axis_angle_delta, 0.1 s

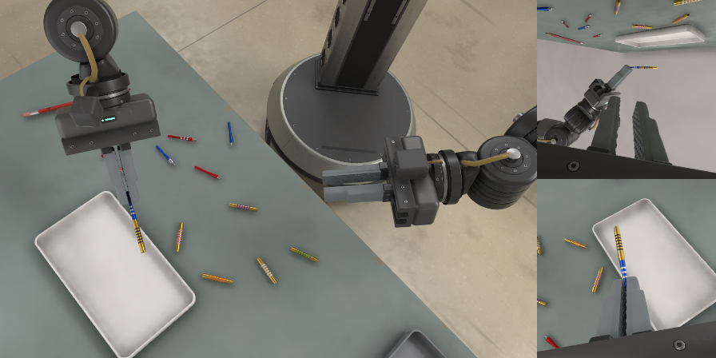R 662 -516 101, 64 21 -74, 39 -91 8, 3. L 645 -249 141, 6 -97 -25, 98 1 18, 16. Camera 875 -381 636, -42 9 -90, -4 99 11

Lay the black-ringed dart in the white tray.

right position: 0.1 -2.5 -0.7; rotation: 0.12 0.09 -0.99 19.8; gripper: 0.0
left position: 0.0 0.0 0.0; rotation: -0.06 0.96 0.26 27.5
